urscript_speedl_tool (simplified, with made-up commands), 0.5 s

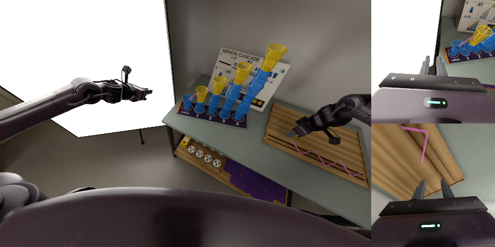R 559 566 325, 5 98 21, -89 13 -44, 40. L -194 432 501, 37 59 72, 88 2 -47, 16. Base. Camera 1419, 0 83 56, 100 0 0

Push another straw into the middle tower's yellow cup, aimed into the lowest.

right: speedl(in_tool([0.076, -0.072, 0.040, -0.15, 0.16, 0.75]), a=5)
right: rq_move(163)
left: speedl(in_tool([0.004, -0.041, -0.049, 0.13, -0.16, -0.15]), a=5)
left: rq_move(217)
set_base([0.000, 0.000, 0.000])
